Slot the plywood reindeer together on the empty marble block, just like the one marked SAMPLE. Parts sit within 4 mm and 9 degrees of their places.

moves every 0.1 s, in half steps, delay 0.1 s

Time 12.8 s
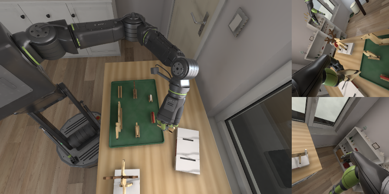C561 R439601193499600500565500424096t515488623i521606624m504606625r487607622l472604602e353583201 L524628289520597486554501584002t515461624i524444625m506445625r490457556l478458551e489587376

L577522412500462496500
L573532417500462496500
L567542425500466496500
L552550444500478496500
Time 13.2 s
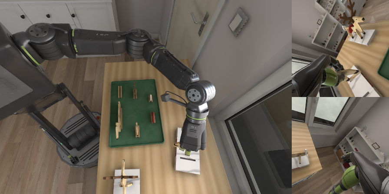C561 R439601193499600500565500424096t515488623i521606624m504606625r487607622l472604602e353583201 L542633270523597492529501596002t515461624i524444625m506445625r490457556l478458551e494589354

L534552465500490496500
L516544483500496496500
L504536495
L499518502
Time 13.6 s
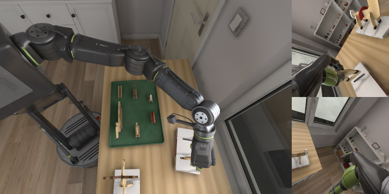C561 R439601193499600500565501424096t515488623i521606624m504606625r487607622l472604602e353583201 L550642261524597495518501598002t515461624i524444625m506445625r490457556l478458551e493593340

hold
hold
hold
L498504505500504500500
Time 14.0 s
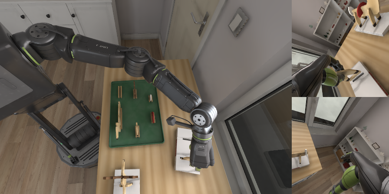C561 R439601193499600500565500424096t515488623i521606624m504606625r487607622l472604602e353583201 L550646260525597495518501598002t515461624i524444625m506445625r490457556l478458551e492595339

L500512509498506499500
L498514508
L498514505500504500500
L496512505
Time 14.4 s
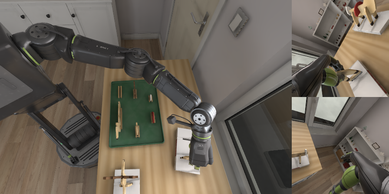C561 R439601193499600500565500424096t515488623i521606624m504606625r487607622l472604602e353583201 L551649262525596493521501598002t515461624i524444625m506445625r490457556l478458551e492596339

L495510502
L497504501
hold
hold
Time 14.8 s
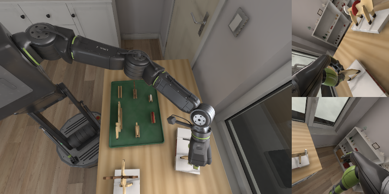C561 R439601193499600500565500424096t515488623i521606624m504606625r487607622l472604602e353583201 L551652262525597493522501598001t515461624i524444625m506445625r490457556l478458551e492597338

hold
hold
hold
L493496501t500490497i498506498m500506497
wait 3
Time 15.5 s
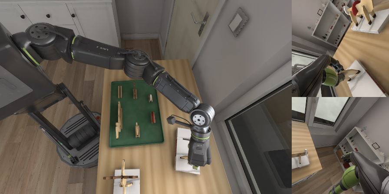C561 R439601193499600500565500424096t515488623i521606624m504606625r487607622l472604602e353583201 L550652262525597493522501598001t515461624i523445625m507446625r490457556l478458551e492597339

L497502501
L497508501
L496510500
L495512502
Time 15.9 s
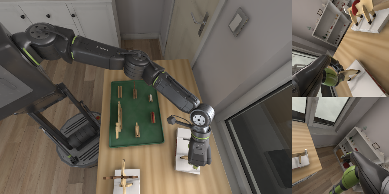C561 R439601193499600500565500424096t515488623i521606624m504606625r487607622l472604602e353583201 L551652262525596493522502598001t514461624i523445625m507446625r490457556l478458551e492598338

hold
L495506502
L495506502500500500500t504489496i500504498m499505498
hold
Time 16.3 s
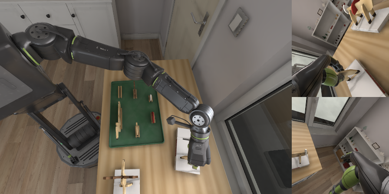C561 R438601193499600500565500424096t515488623i521606624m504606625r487607622l472604602e353583201 L551653262525596493522502598001t513461624i523445625m507446625r490457556l478458551e492598338

Lt503492498i500503499m500504499
L495506502t501497500i499501500m500501500
L495508502t500501500i499499500m500499499
Lt500503500i500497500m500497499
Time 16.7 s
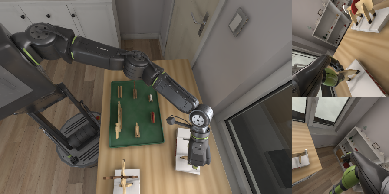C561 R439601193499600500565500424096t515488623i521606624m504606625r487607622l472604602e353583201 L551653262525596492522502598003t513462625i523444625m506445625r490457556l478458551e492599338

Lt500505500i500495500m500495500
Lt501511499i500489500m500489500r500502504l501502502
L495490502t502509500i500492501m500491501r500501503l501502503
L495476502t502505500i501495501r500502507l500502506
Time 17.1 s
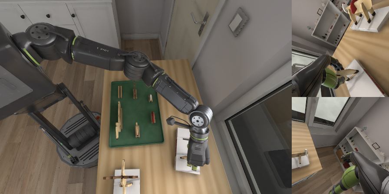C561 R439601193499600500565501424096t515488623i521606624m504606625r487607622l472604602e353583201 L551655262525597493522502598014t513468625i523439625m506439625r490457557l478459552e492599338

L496460500r500501504e504476500
L496444500r500500504
L492434503500502500500r500500502l500500502
L477430512500514500500r500500502
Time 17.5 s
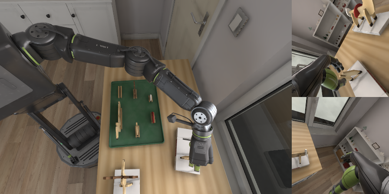C561 R439601193499600500565500424096t515488623i521606624m504606625r487607622l472604602e353583201 L550646262525596493522502598024t515473625i524434626m506433625r490459563l478461558e493595340

L461434522502530501500l501500502
L446444531502542501500r500500502
L435456536502546501500r500501501
L426466541502548501500r500501501
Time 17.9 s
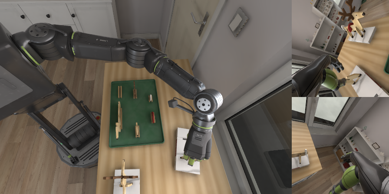C561 R439601193499600500565500424096t515488623i521606624m504606625r487607622l472604602e353583201 L544634266524596489540501592024t515473625i524434626m506433625r490459565l479461560e494590346

L418472544501550503500
L411480550501550503500e497494549
L408486552502550501500
L406490552502550501500
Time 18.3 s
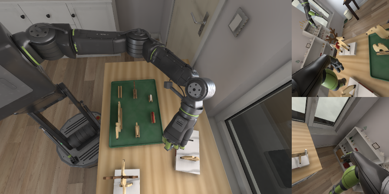C561 R439601193499600500565501424096t515488623i521606624m504606625r487607622l472604602e353583201 L527628275519596481570500572024t515473625i524434626m506433625r490460566l479461560e493589358

L406496552501550503500
L410504549501548503500
L417512546502548501500
L426518541502548501500
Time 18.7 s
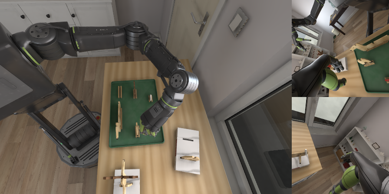C561 R439601193499600500565500424096t515488623i521606624m504606625r487607622l472604602e353583201 L508627286511596476591500542024t515473625i524434626m506433625r490460566l479461560e491589369

L432524537501546503500e496502514
L443538529501536503500
L456546524500522500500
L474544514500510500500
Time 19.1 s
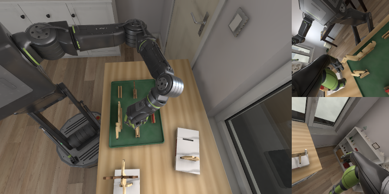C561 R439601193499600500565501424096t515488623i521606624m504606625r487607622l472604602e353583201 L493635295503597474599500510024t515473625i524434626m506433625r490460566l479461560e490590374

L489534506
L495518502
hold
hold
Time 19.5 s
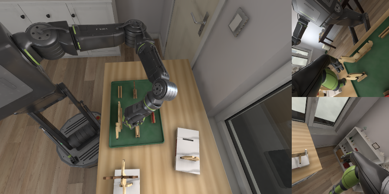C561 R439601193499600500565500424096t515488623i521606624m504606625r487607622l472604602e353583201 L491641296502597474600500508024t515473625i524434626m506433625r490460566l479461560e489592375

hold
L503510503500502500500t500494500i500506500m500505500
L506524505
L505536504i500507500m500505500
L502540501t500495500i500507500m500505500
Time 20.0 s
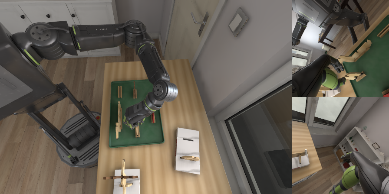C561 R439601193499600500565500424096t515488623i521606624m504606625r487607622l472604602e353583201 L491643296502597474600500507019t515470625i524436626m506436625r490460566l479461560e489593375

L498538499t500495500i500507500m500505500
L497532501t500495500i500507500m500505500
L497526501t500495500i500506499m500506500
L497520501t500500499i500502499m500506500
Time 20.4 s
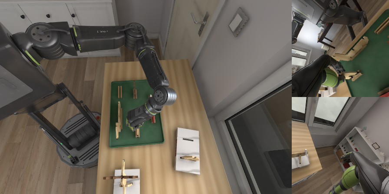C561 R439601193499600500565500424096t515488623i521606624m504606625r487607622l472604602e353583201 L492652296502597474600500507005t515464625i524445627m506443626r490460566l479461560e489595375

L497510501t500497499i499504499m500501500
Lt501491497i499506498m500501498r500500499l500500499
Lt502486496i498508498m499502498r500500497l500500497
Lt502485495i498509497m499504497
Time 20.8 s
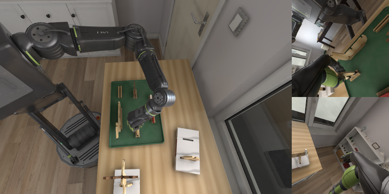C561 R439601193499600500565500424096t515488623i521606624m504606625r487607622l472604602e353583201 L492655297502597474600500507004t514465625i524447626m507446626r490460566l479461560e489596374

Li497509497r500500497l501500497
Lm500504498r500500497l501499497
Lt502487496r500500497
L500500500r500500497l500500498
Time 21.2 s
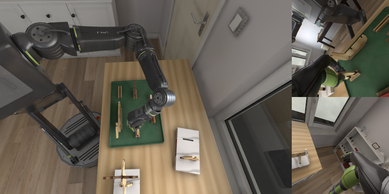C561 R439601193499600500565500424096t515488623i521606624m504606625r487607622l472604602e353583201 L492655297502597474600500507002t515463624i525447627m506446624r490460562l479461556e489596374

Lr500500497l500500498
hold
Lm500503499r500499498l500499498
hold
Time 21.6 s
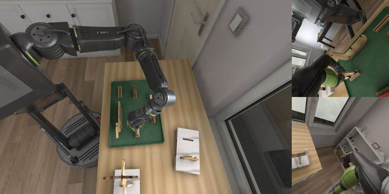C561 R439601193499600500565500424096t515488623i521606624m504606625r487607622l472604602e353583201 L493655297502597474600500507002t515463625i524447627m506446625r491460558l479460552e489596374

L497494501
L497486501r499499499l500499499
L498472499
L501458498500498500500
L511450496500490500500r500498499
